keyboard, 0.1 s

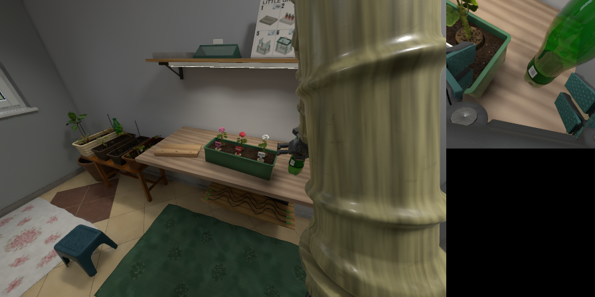R 333 389 612, 14 65 75, 98 1 -19, 112. Base. Head -28 31. Camera 579, 0 52 86, 100 0 0

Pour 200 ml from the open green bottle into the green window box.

> d21 f7 s1 i3 q2
